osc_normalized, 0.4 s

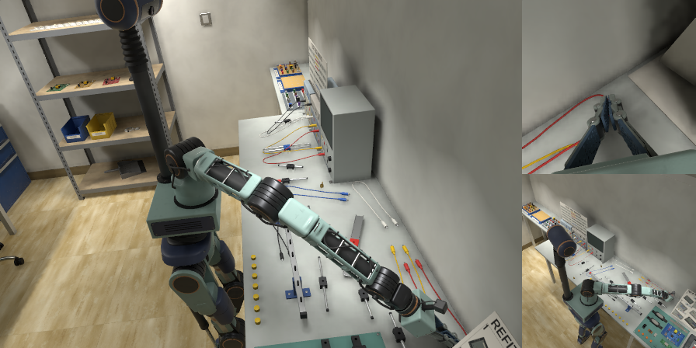R 715 -470 22, 68 -25 -69, -34 -94 0, 2. Base. Camera 263 -1025 994, -1 84 -55, 99 -6 -10

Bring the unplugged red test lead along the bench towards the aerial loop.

[-0.001, 0.040, 0.214, 0.000, 0.000, 0.000, 1.00, 0.000, 0.000, 0.000]
